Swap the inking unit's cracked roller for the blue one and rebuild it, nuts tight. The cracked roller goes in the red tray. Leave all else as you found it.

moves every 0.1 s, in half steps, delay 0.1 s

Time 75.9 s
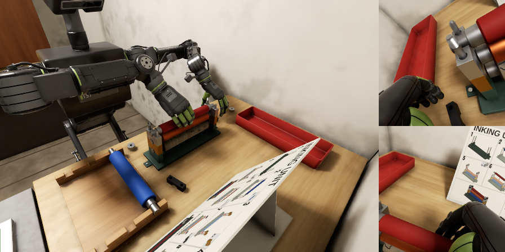C537 R500595387531591529567500426026t515526624i521567626m504566625r487563622l472565609e409550341 L531614432500600500412501548074t515498625i521408625m504409625r488408621l472407608e501571520

Rt503528490i500485495m500493497r500497499l501498500
Rt503528490i499483495m500491497r500496499
hold
Rl500497499
Rr501496499
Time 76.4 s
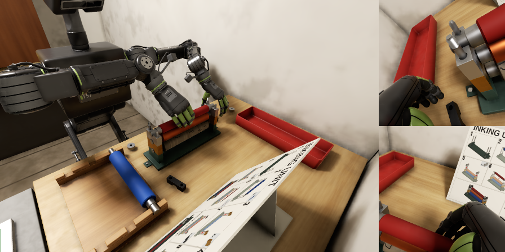C537 R500596387531591528567501426023t515527624i520566625m503565625r487563622l472565609e409550341 L531614432500600500412501548074t515498625i521408625m504409625r488408621l472407608e501571520

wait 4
L496498500
hold
hold
R497474499
R497450499500502500500
R496426500499510498500
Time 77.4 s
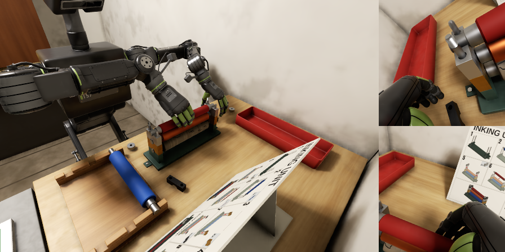C537 R500594387530591529567501426023t515527624i520566625m503565625r488563622l472565609e409549341 L530615432500600500412501548074t515498625i521408625m504409625r488408621l472407608e501571520

R490416499500522500500
R484422493500530500500t501529489m501492497l501500500
R479440482500536500500
R465464467499538498500
R453484453499538498500
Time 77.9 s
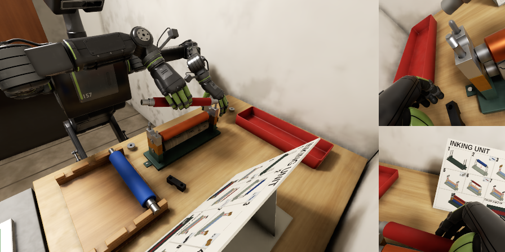C537 R497576384537591520547500412023t515528624i520566626m504566626r488562622l473563609e408537346 L530615432500600500412501548074t515498625i521408625m504409625r488408621l472407608e501571520

R441504439500536500500
R434518431500536500500
R430526427500536500500
R429528425500538500500
R429528425500538500500
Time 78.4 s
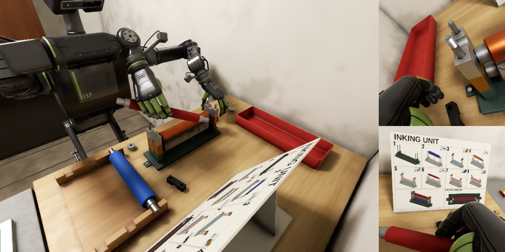C537 R481580366542590506515500401023t515528624i520566626m504566626r488562622l473563609e397537338 L530615432500600500412501548074t515498625i521408625m504409625r488408621l472407608e501571520

R430528427500536500500
R430528427500536500500
R431528424500536500500e451490481
R431528424500538500500t503528490m501490496e451486486
R430526427500538500500e454498482
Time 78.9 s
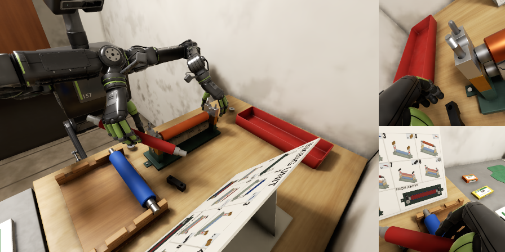C537 R465588347543590493484500401023t515528624i520566626m504566626r488562622l473563609e387538331 L530615432500600500412501548074t515498625i521408625m504409625r488408621l472407608e501571520

R435528433500536500500e462494489
R443530438500536500500e471494493
R455534452500538500500e489500497
R465540467500538500500e509498504
R478542480500536500500e528500510
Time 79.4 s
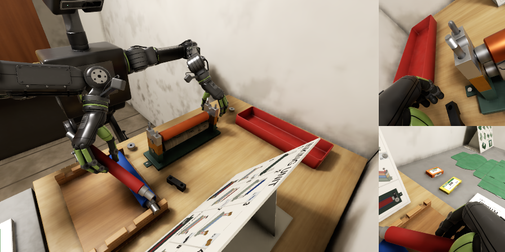C537 R450597329539590479451501413023t515528624i520566626m504566626r488561622l473563609e378537328 L530615432500600500412501548074t515498625i521408625m504409625r488408621l472407608e501571520

R487542489500536500500e538502511
R493542495500532500500e543502515
R495536498500526500500e537506514
R496522500501516502500
hold
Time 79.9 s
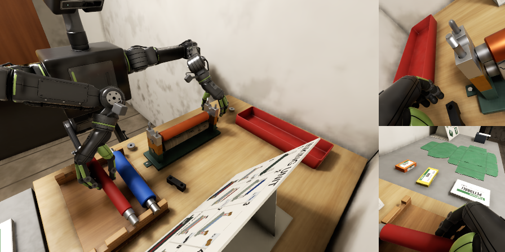C537 R447608326532589468428501431023t513527624i521565625m504566626r488563622l472565609e386538331 L530615432500600500412501548074t515498625i521408625m504409625r488408621l472407608e501571520

Rt506529490i499487496
hold
R497500499501502502500
R496506497496506497500t507529489l502497499
R495512496492510493500
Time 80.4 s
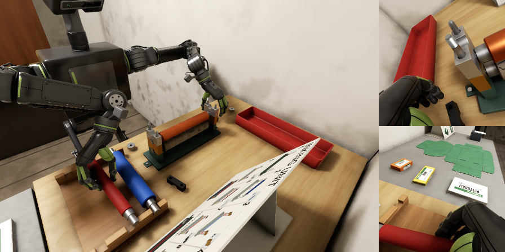C537 R446609326531589467426501433023t512527624i521564625m504566626r487564623l472566609e387539331 L530614432501600500412501548074t515498625i521408625m504409625r488408621l472407608e501571520

R495516496488512491500
R498512496488512491500t506529489i500486495l499500500
R497516499494508494500
R497520499498504496500
R496522497
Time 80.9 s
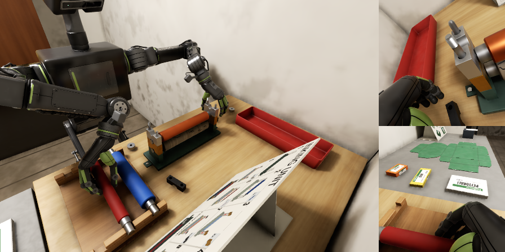C537 R446615325535583456421501439023t514527624i521564625m504566626r488563622l472565609e391542331 L530615432500600500412501548074t515498625i521408625m504409625r488408621l472407608e501571520

R496520497
R496512497i499487496l501498500
hold
R498510496
hold
Rt507528490i499488497r500496499l501498500
Rt507525492i499489497m500491496 L499492498
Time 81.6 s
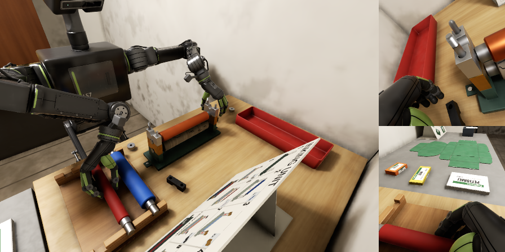C537 R446617325536582455421501439023t514527624i522564625m505566626r488564622l472566609e392544331 L530614432501600500412501548074t515498625i521408625m504409625r488408621l472407608e501571520

R498512496t505518495i499492498m500493497r500497499 L499488498
Rt501506499i499497499m500498499r500499500l500499500 L501484497
Rt500499500i500501500m500501500r500501500l500501500 L501480497
Rt500498500i500503500m500503500r500504500l500504500 L498476496
R499506498r500503500l500503500 L498474496
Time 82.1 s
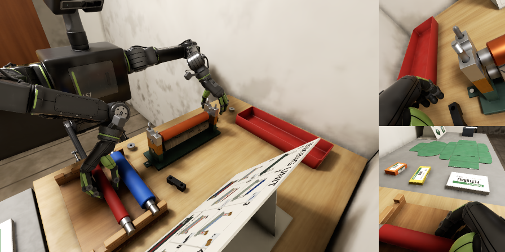C537 R446617325535582455421501439026t515525624i522565625m505566626r487563622l473565610e392544331 L530611432501600499412501548074t515498625i521408625m504409625r488408621l472407608e501570520

R500492500501500502500t500498500i500503500m500504500r500504500l500504500 L497470495500502500500
R498478501501496502500t500496500i500504500m500505500r500508500l500507500 L497468495
R498448501500486504500r500507499 L495466491500504500500
R497422499500478509500t500497500i500504501m500503500r500505499l500505500 L495466487
R497404499502472512500 L493468483500504500500
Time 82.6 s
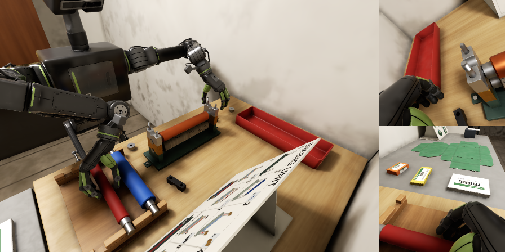C537 R446613324535584458423500436036t514521624i522571625m505573626r487573622l473574610e390541331 L530604430500600500413501549074t515498625i521408625m504409625r488408621l472407608e502569518

R499402503503470514500t501498500i499504500m500503499r500503500l500503500 L492468482500506500500e507478484
R506416511501468513500r500502500 L493470479500508500500
R511436517501466513500t500497500i500504500m500503500r500503500l500503500 L494472476500508500500
R514456522502466515500 L494476476500508500500
R516466525502466515500t500497500i500503500m500503500r500503500l500503500 L492474477500508500500
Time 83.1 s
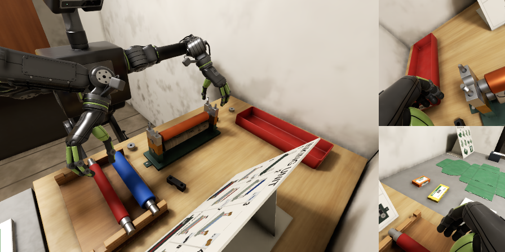C537 R448590327534589470448492415044t515517624i521577625m504577625r487577622l473579610e379527334 L529596425500600500416500555074t515498625i521408625m504409625r488408621l472407608e505562513

R521478530502466512500 L492474477500508500500
R522484531502466512500t500497500i500503500m500503500r500503500l500503500 L491474475500508500500
R523490533501466513500t500497500 L493472474500508500500
R524492535502466515500t500496500i500503500m500503500r500503500l500503500e510490515 L491472475500508500500e505474481
R525494537503466514500 L492474477500508500500
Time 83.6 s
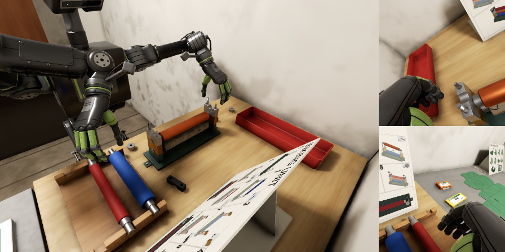C537 R454586335530593481475488404051t515514624i521580625m504580625r487581622l473583610e379525336 L527590419500600500420500560074t515498625i521408625m504409625r488408621l472407608e507559508

R524492535502468512500t500497500i500503500m500504500r500504500l500503500 L492474477500508500500
R524492535501468513500 L491476475500508500500
R524494535501466513500t500497500i500504500m500503500r500503500l500503500 L492480473500508500500
R524494535503466514500r500502500 L492494477500506500500
R525494537503466514500t500496500i500503500m500503500r500503500l500503499 L492508482499506498500
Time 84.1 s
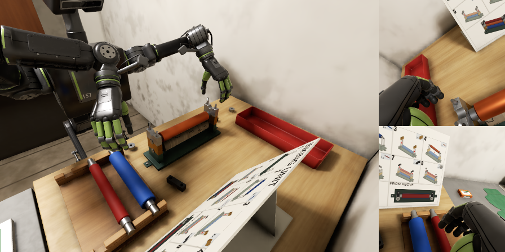C537 R461585345522597490507488401060t515510624i521584625m504585625r487585622l473588610e383524338 L526584412500600500425500566074t515498625i521408625m504409625r488408621l472407608e509553503

R525494537502466512500i500502500 L494518489
R525494537501466513500t500496500i500503500m500503500r500503500l500503499 L496520497
R525494537501466513500 L497518499
R525494537503468514500t500497500i500503500m500503500r500503500l500502499 L497516499
R524500535503468514500 L498516501
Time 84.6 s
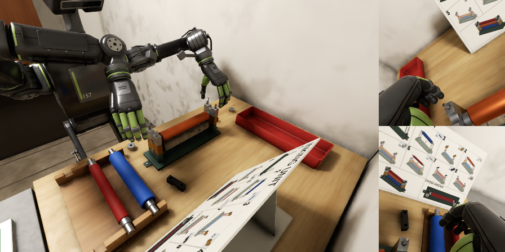C537 R468584355510599497539493408069t515505624i521589625m504589625r487589622l473592608e387524340 L525589409500600500427500568074t515498625i521408625m504409625r488408621l472407608e509553502

R523512533502468512500t500498500i500502500m500503500r500503500l499502499 L496516502
R516534525500476509500 L497514499
R510550518501484506500l500500501 L497510499
R502552508 L497508499
R498542501l500499500 L496506502
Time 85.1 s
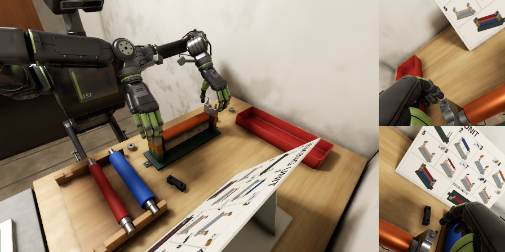C537 R473592363499600500561501421075t515502624i521591626m504592625r487593622l472594607e395530340 L525593409500600500427500568074t515498625i521408625m504409625r488408621l472407608e510555502

R497522499l500501500e505504502
R498506501
L497496499
Rt501507500i500495500m500494500r500494500l500495501 Lt500496500i500506500m500506500r500506500l500505501
Rt501513500i500489500m500488500r500488500l500484502 Lt500490500i500512500m500512500r500512500l500512501
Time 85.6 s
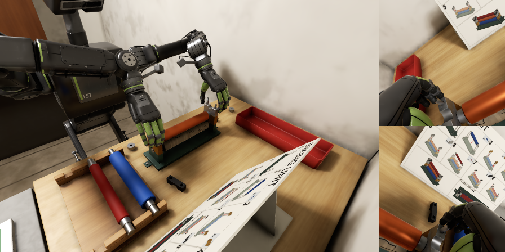C537 R473596363499600500561501421074t515502624i521591626m504592625r487592622l473593608e395530341 L525594409500600500427500568074t515498625i521409625m504409625r488408621l472407608e510556502

Rt500512500i500489500m500488500r500488500l500485501 Lt500490500i500512500m500512500r500512500l500512501
Rt500499500i500489500m500488500r500489500l500495500 Lt500490500i500499500m500511500r500511500l500508499
Rt500506500i500498500m500502500r500498500l500503500 L496498502t500503500m500505500r500505500
Rt501515499i499496500m500503500 Lt500499500i500503500m500500499
Rt502522498i499493499m500502499 Lt500493499i500509500m500500499
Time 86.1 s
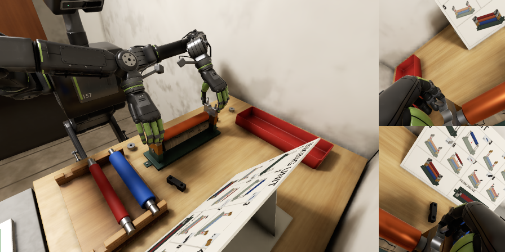C537 R473596363499600500561501420058t515509624i522584626m504580625r487578622l473581609e395530340 L525594409500600500427500568057t515491625i521412625m504424626r488423622l473422609e510556502

Rt502519498i499490499 Lt501483498i500512499m500502499
Rt502520498i500487499m500496500r500498500l500497500 Lt501483498i500512499
Ri500486499m500497500 Lt501482498i499515499m500505500r500503500l500503500
Li499517499m500505500r500504500
Rr500499500 Lt502482498l500503500
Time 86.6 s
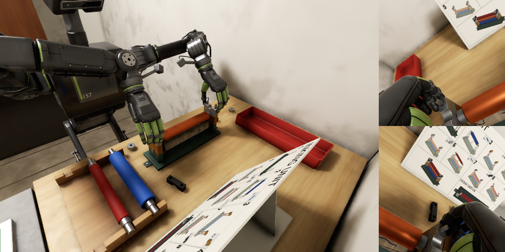C537 R473597363499600500561501421055t515512624i521585625m504578625r487578622l473580609e395530341 L525594410500600500427500568052t515487624i521414625m504426624r488424622l473423609e510556502

hold
R498494496 L497494499
R498478496 L497478499
R499458498 L497460499
R499438498 L497442499e495474496
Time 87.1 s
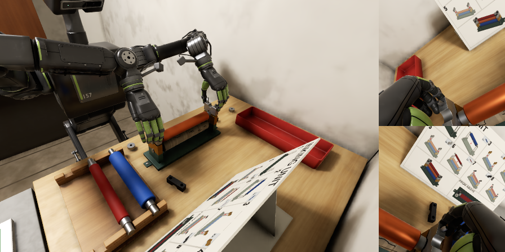C537 R473594363499600501561501421054t515512625i522585625m504577624r487577622l473579609e395530341 L525592409500600500427500568050t515487625i521414625m504430624r488427621l472425609e510555502

R499424498 L497430499
R499420498 L498424501500500500500
R503422496 L499426503
R515432490 L505434513
R527450483 L512450525
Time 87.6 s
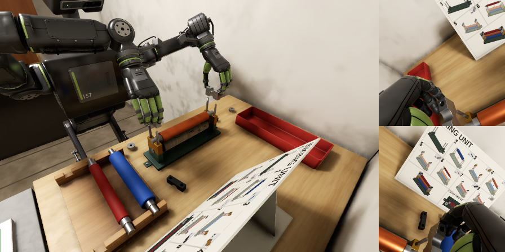C537 R474576363499600500561501420054t515513625i522586625m504577624r487577622l473579609e392524343 L525574410500600500427500568050t515487625i521414625m504430624r488427621l472425609e509549500

R543498474t503517498i499484499 L521496543
R557542466 L527542556
R562568463 L528570560500502500500
R560572464 L527576558
R558572464 L525576557
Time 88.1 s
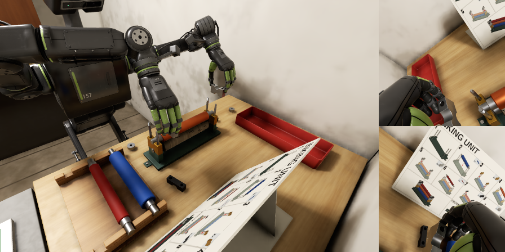C537 R490584354498600500561501421054t515513625i522586625m504577624r487577622l473579609e402532345 L533583424500600500427500569050t515487625i521414625m504430624r488427621l472425609e505560512

R558574464 L525574557t503482498
R556576465 L525574557
R553578468e548572508 L524576555
R541580475e537588498 L520578544500502500500
R525582484499502498500e528594493 L513576532
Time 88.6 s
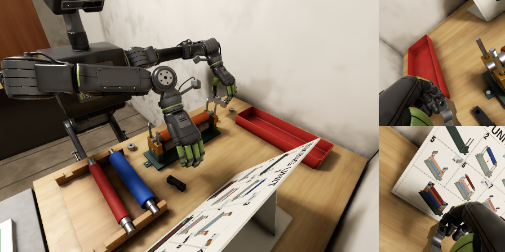C537 R505606345499600501561501421054t515513625i522586625m504577624r487577622l473579609e414550346 L540604439500600500428500569050t515487625i521414625m504430624r488427621l472426609e497574525

R510568490e517580493 L505560518
R502550495e509556495 L499544507
R498534496499500498500e503538496 L498532501
R497526499e501530497 L497524499
R496514502e503518501 L498512501e496504502
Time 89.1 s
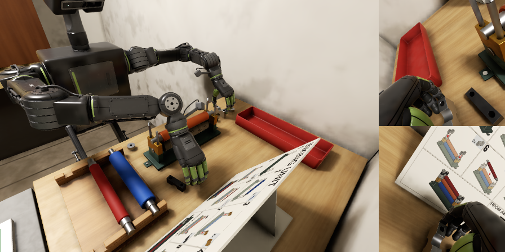C537 R506619344499600500560500420054t515513625i522586625m504577624r487577622l473579609e416563344 L541616441500600500428500569050t515487625i521414625m504430624r488427621l472426609e494577527

Le498508501
hold
L497498499
Rt502513498i499488499 Lt502487499i499513500
Rt501504500i500496500 Lt501495500i500504500
Rt500499500i500501500m500501500r500501500l500501500 Lt500501500i500499500m500499500r500499500l500499500
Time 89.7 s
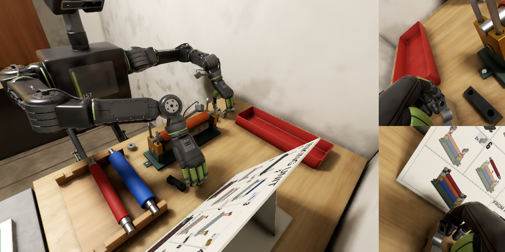C537 R506620344499600500560500420054t516513624i521587625m504577624r487577622l473579609e416565344 L541617441500600500428500569050t516487625i521413625m504430624r488427621l472426609e494577527

Rt500497500i500503500m500504500r500504500l500504500 Lt500503500i500497500m500496500r500496500l500496500
Rt500497500 Lt500505500i500495500m500494500r500494500l500494500
Lm500488501r500489500l500489500
Rt500498500i500499500m500503500r500505500l500503500 Lt500502500i500499500m500490501
Ri500495500m500503501l500504500 Lt500499500i500505500
